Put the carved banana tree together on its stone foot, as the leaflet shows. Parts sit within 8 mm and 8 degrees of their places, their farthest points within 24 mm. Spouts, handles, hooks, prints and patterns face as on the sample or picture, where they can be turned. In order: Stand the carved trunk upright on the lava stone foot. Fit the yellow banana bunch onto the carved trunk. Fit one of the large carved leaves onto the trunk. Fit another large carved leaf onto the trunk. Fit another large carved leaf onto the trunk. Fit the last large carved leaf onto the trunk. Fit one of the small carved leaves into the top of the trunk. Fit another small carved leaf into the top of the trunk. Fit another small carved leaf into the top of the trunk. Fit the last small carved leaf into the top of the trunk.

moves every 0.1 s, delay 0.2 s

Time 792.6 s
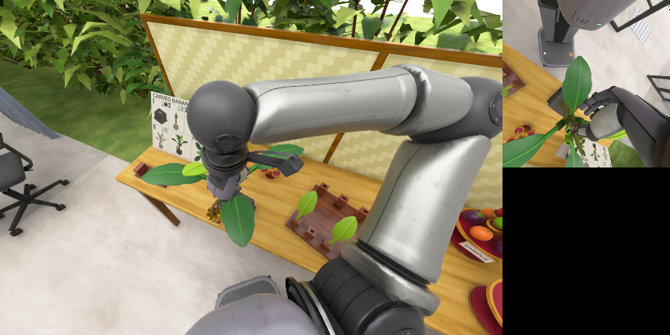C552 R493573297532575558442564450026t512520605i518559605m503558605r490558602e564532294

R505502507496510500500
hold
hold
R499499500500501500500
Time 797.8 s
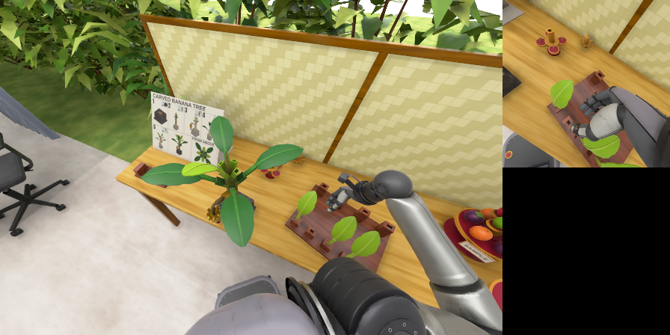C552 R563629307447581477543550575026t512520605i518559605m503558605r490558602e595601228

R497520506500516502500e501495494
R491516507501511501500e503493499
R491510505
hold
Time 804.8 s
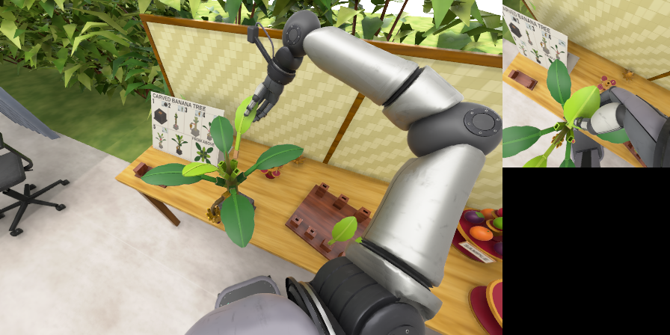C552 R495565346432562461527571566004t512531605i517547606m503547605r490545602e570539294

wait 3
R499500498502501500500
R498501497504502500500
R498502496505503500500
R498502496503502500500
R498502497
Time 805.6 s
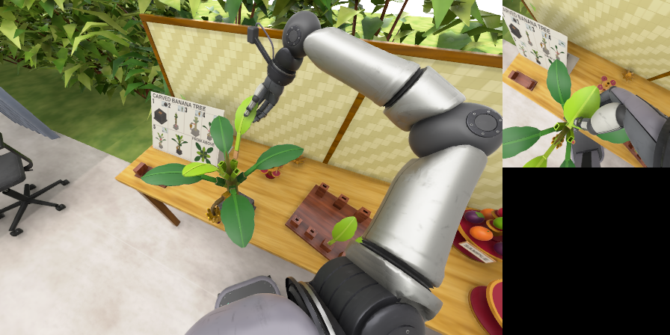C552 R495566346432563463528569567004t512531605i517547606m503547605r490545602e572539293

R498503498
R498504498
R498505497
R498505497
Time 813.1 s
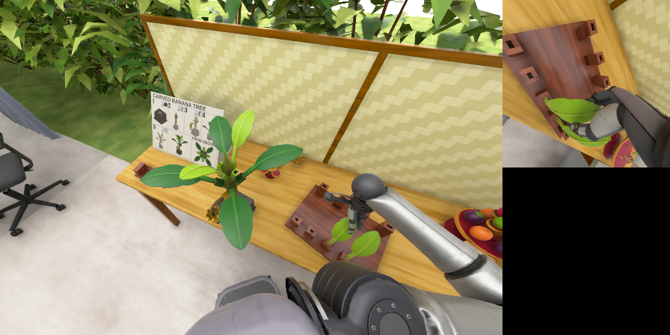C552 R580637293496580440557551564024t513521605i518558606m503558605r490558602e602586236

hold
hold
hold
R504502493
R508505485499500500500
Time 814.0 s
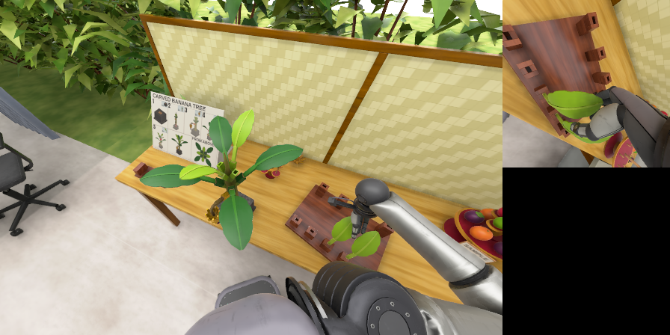C552 R582639289496579439557552564024t513521605i518558606m503558605r490558602e601586232

R507505486t499505500i500494500m500495500r500494500e497490485
Rt499505500i500494500m500495500r500494500e499492493
Rt500505500i500493500m500495500r500494500
Rt500505500i499493500m500495500r500494499
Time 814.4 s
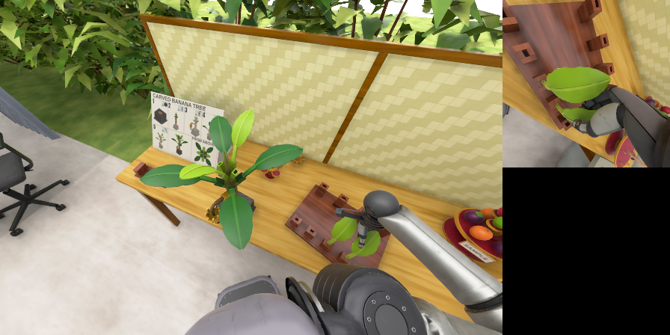C552 R586642282496579439557552564009t512529605i518549606m503551605r490549603e599583223

Rt500501499i499497499m500495500r500495499
Rt500501499i500499499m500495500r500499499
Rt500505499i500496499m501500500
R499498500t500507499i500495499
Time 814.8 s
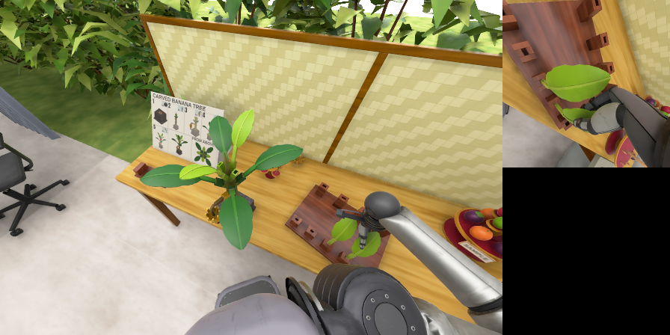C552 R586642282496579439557552564004t512529605i517546606m503545605r490545602e599583223

R499493500
R499488500
R499481500e500495500
R499477501e502487501
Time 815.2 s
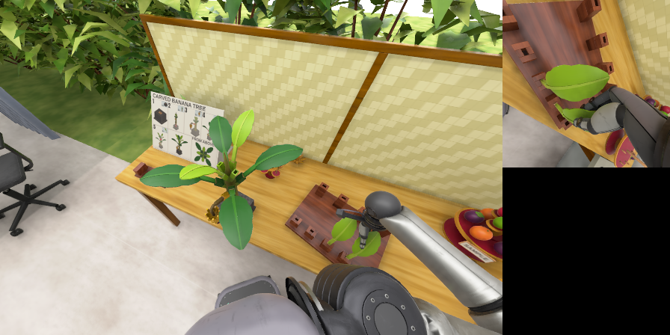C552 R586641282496579439557552564003t512530605i518545606m504546605r490546602e599583223

R499474501e503482500
R499475501e503480501
R499482501
hold
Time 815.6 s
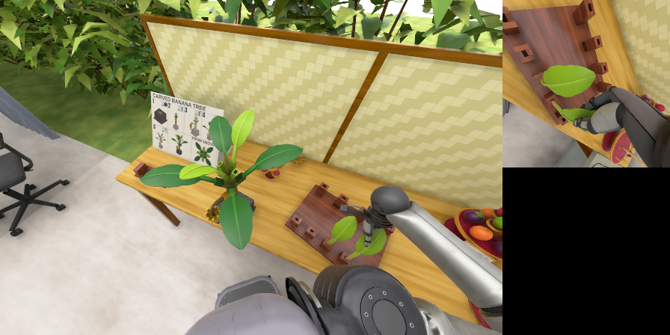C552 R586633282496579439557552564003t512530605i518545606m504546605r490546602e600578223

R499496500
hold
R499499500
hold
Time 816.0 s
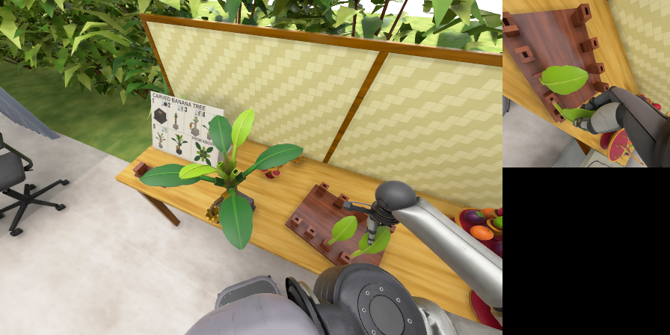C552 R586630282496579439557552564003t512530605i518545606m504546605r490546602e600576223

R498494500
R497484501500501500500t501505499e501491500
R491474502500503503500e502485502
R480467503501507507500i499496499e503480506
R468469506501511512500
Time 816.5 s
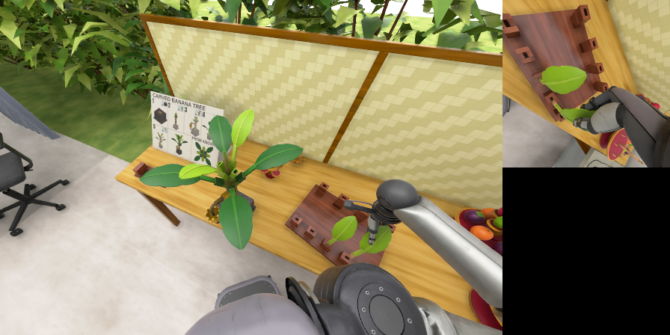C552 R586627283495579439557552563004t512530605i518545606m504546605r490546602e600574223

R458476509502515515500
R452481514501517517500
R449480518500518518500
R449474522500519517500
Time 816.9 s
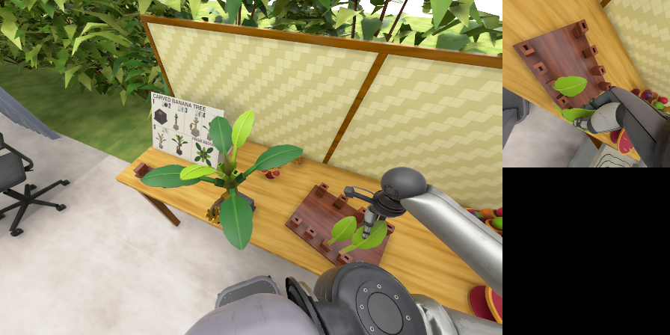C552 R576620284479579442557558558003t512530606i517545606m504546605r490546602e601572225

R451466524501520517500e506495532
R456461523502520515500
R460460521502518514500
R467464517501516511500
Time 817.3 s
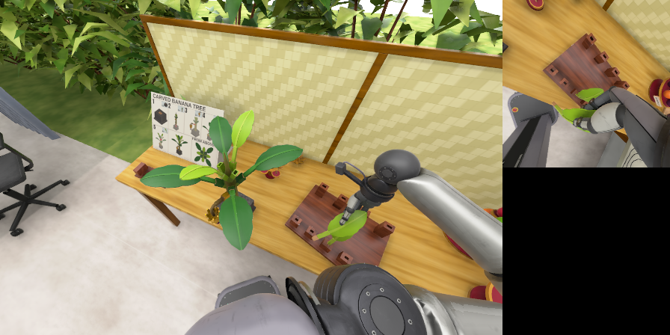C552 R558609292450572452556569545003t512530606i517545606m504546605r490546602e603573237

R474472513500512509500i500497499
R482481508500508506500
R489490504
hold
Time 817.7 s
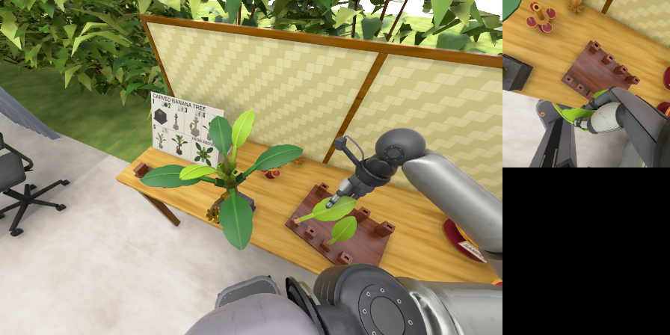C552 R548599297436566461555575537003t512529606i517545606m504546605r490546602e604572244

hold
hold
hold
B502504495
B506516482
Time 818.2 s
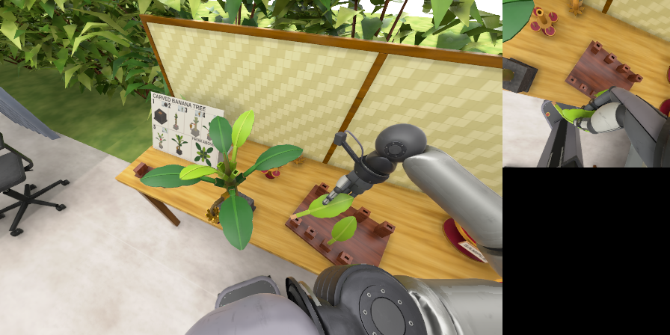C552 R547598298435565462554576537003t512529606i517544606m504546605r490546602e604572244

B512531464
B517542451
B519545447
B516539454
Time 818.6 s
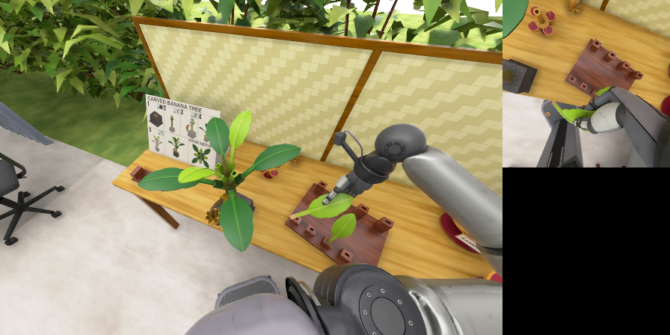C552 R546599297434565462554576537003t512529606i517544606m504546605r490546602e601572244

B511526468
R505501502
hold
hold
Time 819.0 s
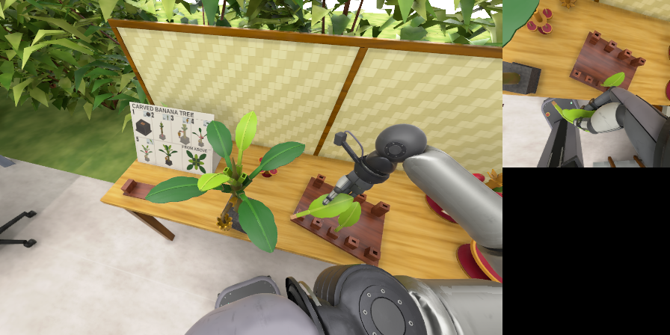C552 R548598298435566462555575537003t512529606i517544606m504546605r490546602e606572245

hold
hold
hold
hold
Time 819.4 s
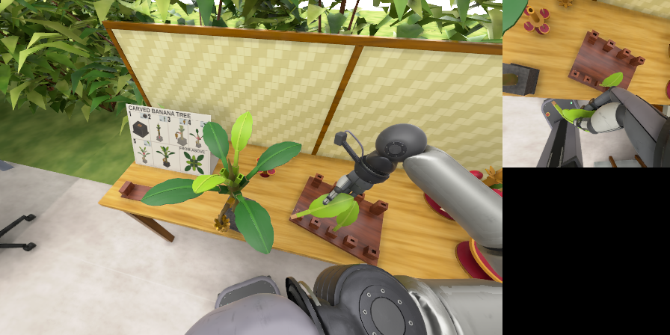C552 R547598298435565462554576537003t512529606i517544606m504546605r490546602e603572245

hold
hold
hold
R495497501500502503500
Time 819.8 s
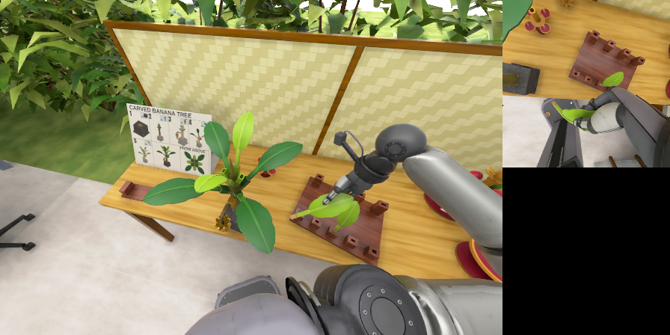C552 R547598298435565462554576537003t512529606i517544606m504546605r490546602e604572244

R493496501501504506500
R491496501502505512500
R491497501503505516500
R491499500504505521500
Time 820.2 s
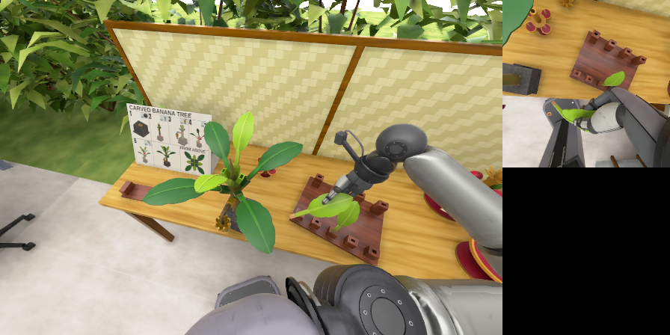C552 R546598298432563463552577536003t512529606i517544606m504546605r490546602e604572243

R492500500505504523500
R492501501505503525500
R492501502505502525500
R490500504504501526500
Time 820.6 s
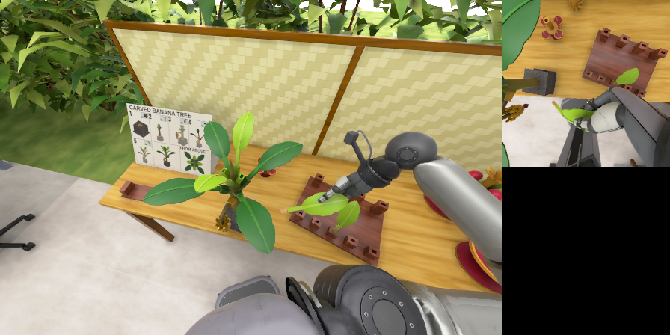C552 R543597298418548469536586537003t512529606i517544606m504546605r490546602e603575235

R488499507504500526500
R485496512502498526500
R481493517500496525500
R475486525497492522500
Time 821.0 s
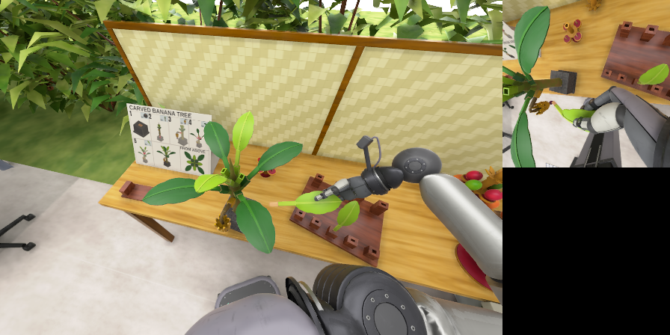C552 R540596300407524472511591541003t512529606i517544606m504546605r490546602e602579231

R469479532493488518500
R464470537489486510500
R462463537486485502500
R465460531484488493500
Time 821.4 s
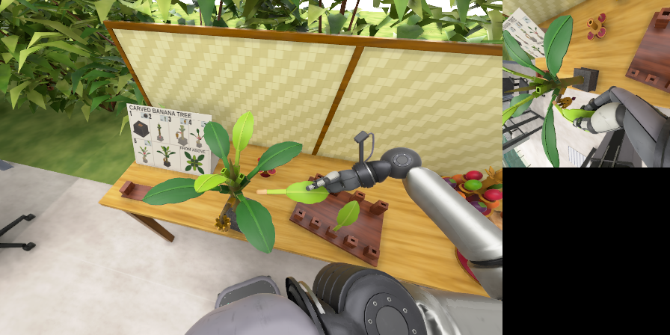C552 R532591307407500463485592537003t512529606i517544606m504546605r490546602e603578247

R469461523484492486500
R475465515485497482500
R480468508486501480500
R484472503488505479500
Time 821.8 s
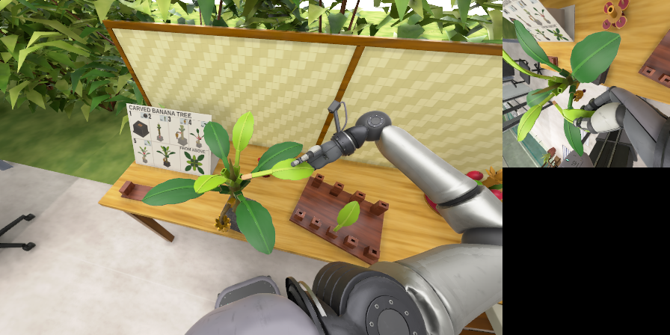C552 R522579316413499451489598519003t512529606i517544606m504546605r490546602e599570269

R486475499489508478500
R487477496491510478500
R489479495492512478500
R490481493493514479500
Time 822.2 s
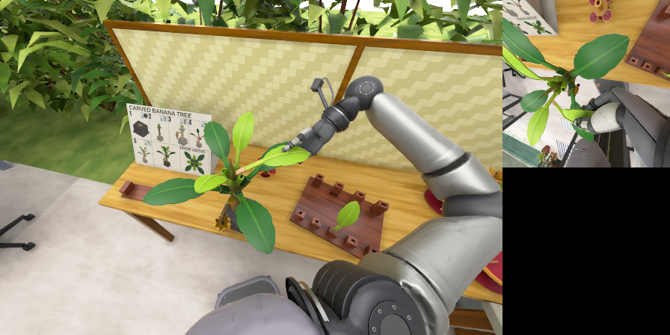C552 R517571317412513455512599505003t512529606i517544606m504546605r490546602e595565278

R490483492494515480500
R490485491495516481500
R490487491496517481500
R490489490498518481500
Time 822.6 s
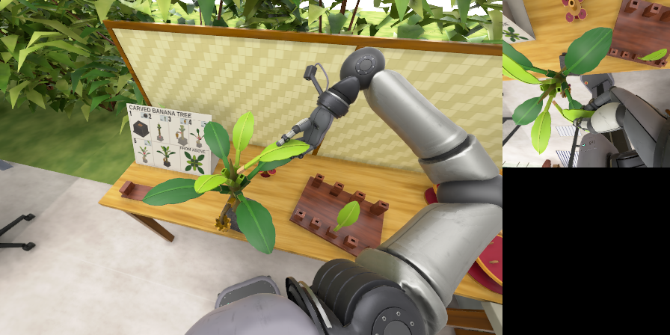C552 R514565316411531466534594494003t512529606i517544606m504546605r490546602e591560282

R490491490498518482500
R489495491499518484500
R489500492500516486500
R489506495500512489500
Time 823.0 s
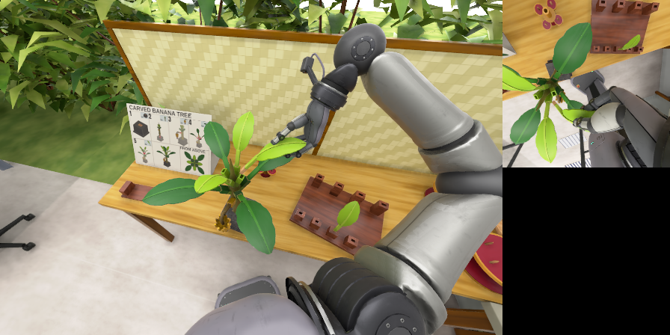C552 R511563314414548482551585484003t512529606i517544606m504546605r490546602e589555284

R491510497500509492500
R493509499
hold
hold
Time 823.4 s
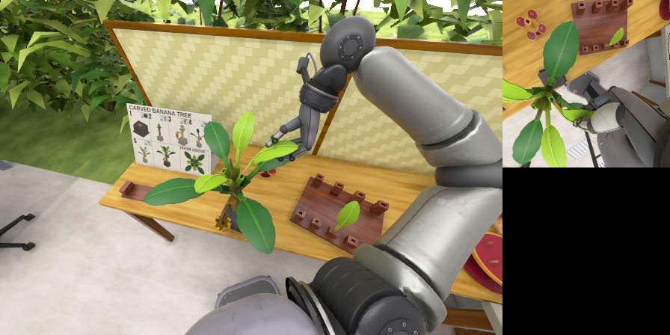C552 R509565312419558494558578476003t512529606i517544606m504546605r490546602e587553286

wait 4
R498500500
R498502500
R497504500
R497505500
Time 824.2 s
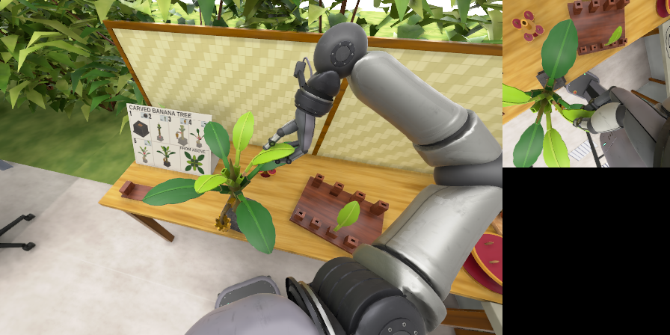C552 R508566313419559494558577475003t512529606i517544606m504546605r490546602e587553286

R497505500
R497506500
R496506500
R496505500
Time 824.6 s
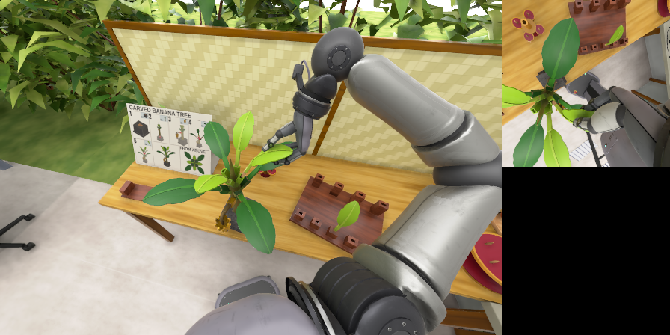C552 R507568313419559495558578475003t512529606i517544606m504546605r490546602e587553286

R497503500
hold
hold
hold
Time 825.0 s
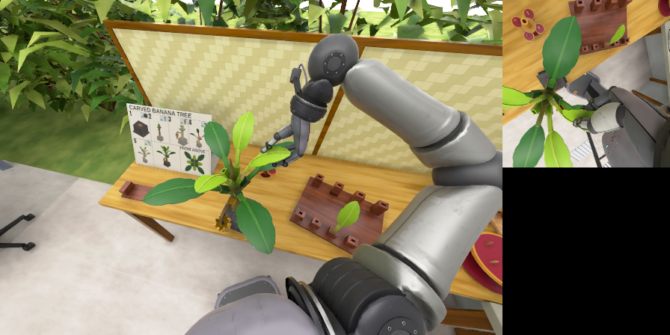C552 R507569313419559494558578475003t512529606i517544606m504546605r490546602e587553286

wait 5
R499500499
hold
hold
R496500500500500499500t500510497i500496499m499499499r500498499
R493501502499500498500t501516494i500493497m500497498
R491502503t502521492i499490496m500496498r500497499
R490505503499500498500i499489495
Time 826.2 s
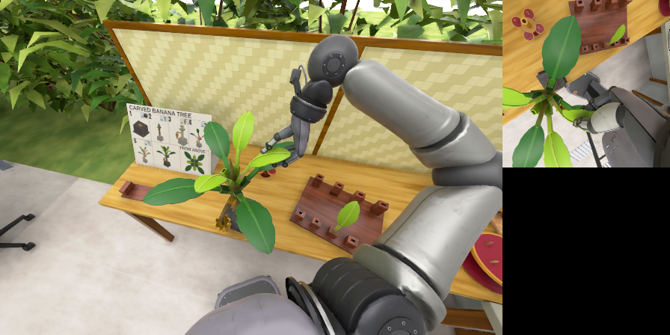C552 R507569313419559494558577475003t512529606i518544606m504546605r490546602e587554286

R491507502t502519492i499488495
R493510502r501496498
R494511502
R494512502
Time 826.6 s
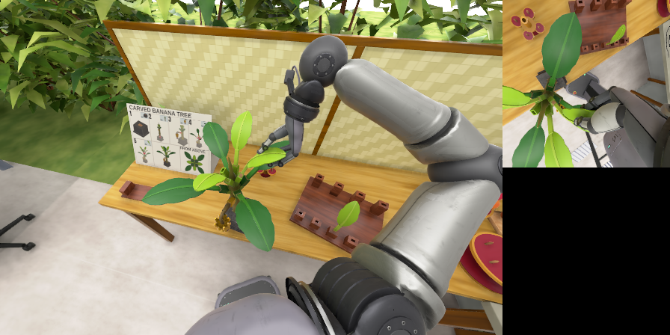C552 R504571314421561494560576475001t512531605i519545606m504545604r489546602e584552288

R494513502
R494512501
R495509501
hold
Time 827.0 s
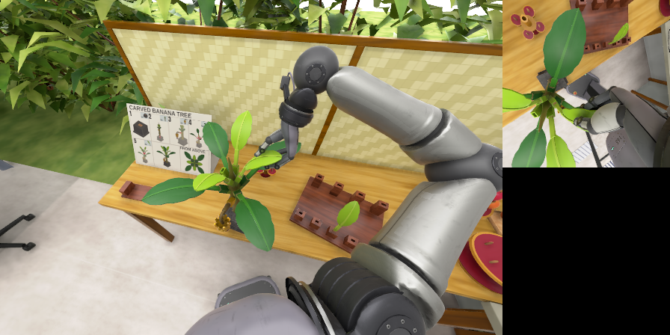C552 R503575315421561494560576475001t513531605i519544606m504545604r490545602e584553289

Ri498490496r500498499
hold
hold
hold
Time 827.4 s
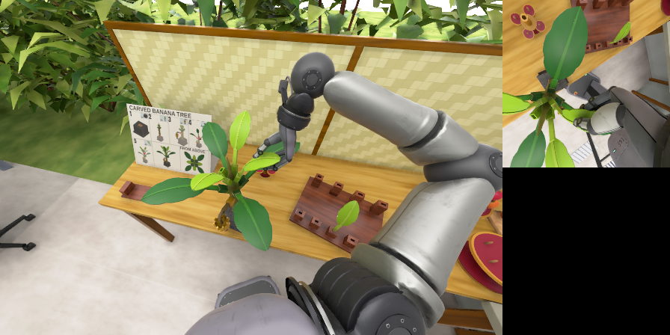C552 R502576315420560494560576475001t512530605i519543606m504544604r490545601e584553289

hold
R498502501500499499500t501511497i499495498m500499500r500499500
R500501502t500499500i500499500m500499500r500499500
R501500502t500499500i500502500m500502500r500502500
R503498503499499499500t500498500i500503500m500503500r500503500
R509495508t500498500i500504500m500505500r500505500
R516493514500499500500t501494499i500511499m500509500r500508500e503505499
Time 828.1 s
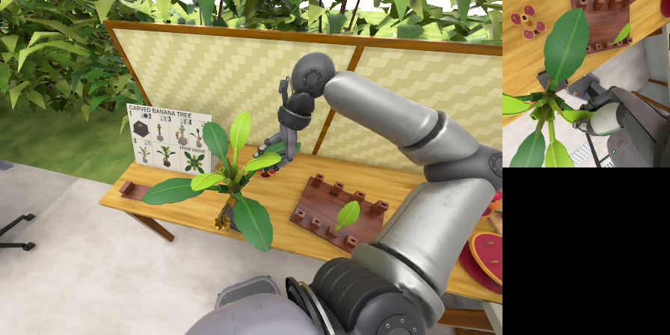C552 R503576315421561493560576475005t512527605i519544606m504545604r489545601e585553289

R524492522t501493499i500512500m500510501r500509501
R529491527i499510500m500508501r500508501
R536494529502497499500t500498500
R541500526503494498500i499501500
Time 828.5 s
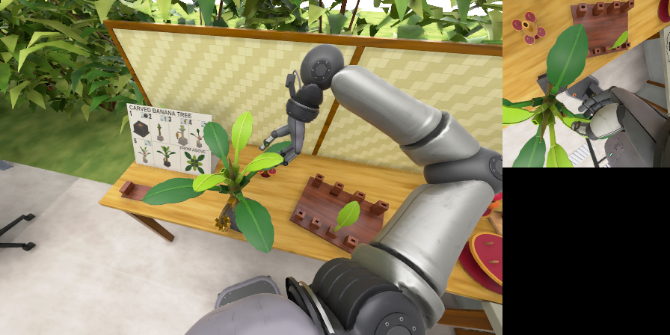C552 R510574321421561492561576476023t513521604i518557606m504556605r489556602e586555288

R543512515506488497500m500501500r500501500
R542524503508482496500
R538534492509478495500
R533538485509476494500
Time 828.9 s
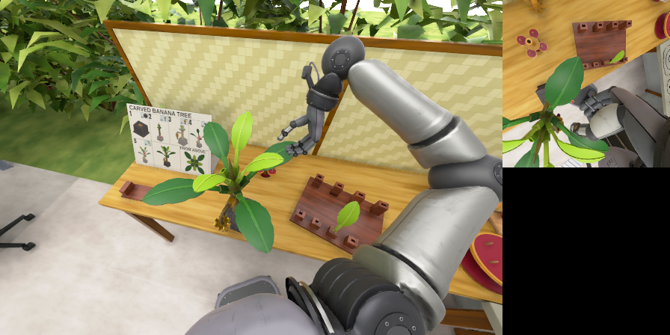C552 R521575327423562488563575483025t513520605i517558606m504557605r489558602e588556286

R530540481508476493500
R528540480508475492500
R527540480507475492500
R526539481505475491500
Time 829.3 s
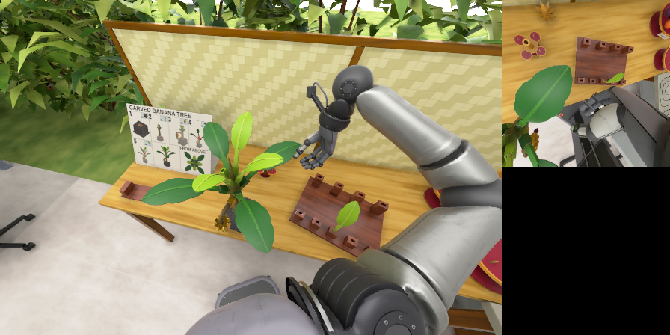C552 R533587323431568476569572507025t513520605i517558606m504558605r489558602e594563279

R526538482504475491500
R526538484503475490500
R525538486503475489500
R525538487502475489500
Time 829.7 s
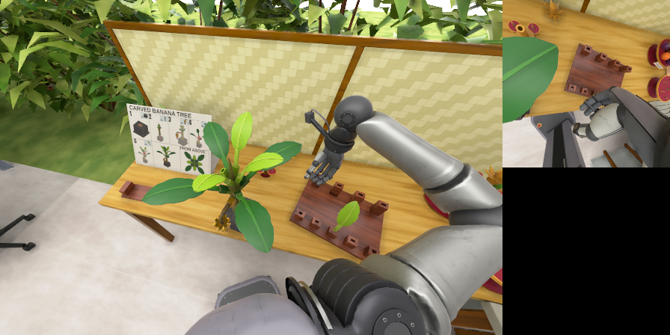C552 R542600317446576463570564531025t513520605i517558606m504558605r489558602e598569272

R524537490501476488500
R523537492500476488500
R522536497499477487500
R520535500498477486500
